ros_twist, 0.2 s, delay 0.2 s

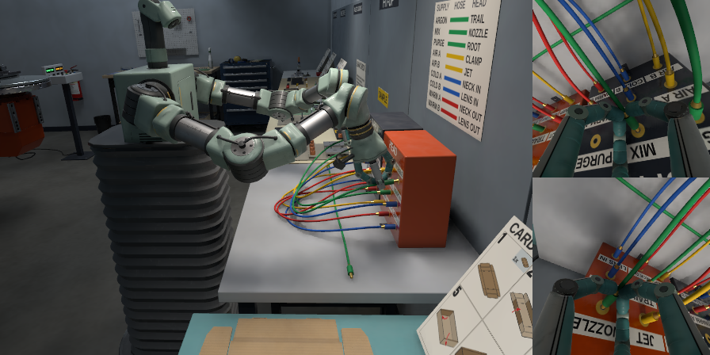R 672 -297 158, 35 8 -93, 0 100 9, 3, tips 0 -15 133, 2 4 132, -8 7 131. L 673 36 158, 35 -8 -93, -5 99 -11, 3, tips 0 15 134, 2 -3 132, -8 -7 132. Camera 464 -1284 553, -8 93 -35, 100 7 -5

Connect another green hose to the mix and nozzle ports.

right_twist: {linear: {x: 0.017, y: 0.000, z: 0.011}, angular: {x: 0.02, y: -0.26, z: -0.03}}
right_gripper: {position: 0.008}
right_thumb: {thumb_x: 0.000, thumb_y: 0.013, thumb_z: -0.010}
right_index: {index_x: -0.010, index_y: -0.008, index_z: -0.018}
right_middle: {middle_x: 0.015, middle_y: -0.007, middle_z: -0.017}
left_twist: {linear: {x: 0.017, y: 0.002, z: 0.011}, angular: {x: -0.01, y: -0.28, z: 0.01}}
left_gripper: {position: 0.007}
left_thumb: {thumb_x: 0.000, thumb_y: -0.020, thumb_z: -0.022}
left_index: {index_x: -0.020, index_y: 0.011, index_z: -0.030}
left_middle: {middle_x: 0.021, middle_y: 0.010, middle_z: -0.027}
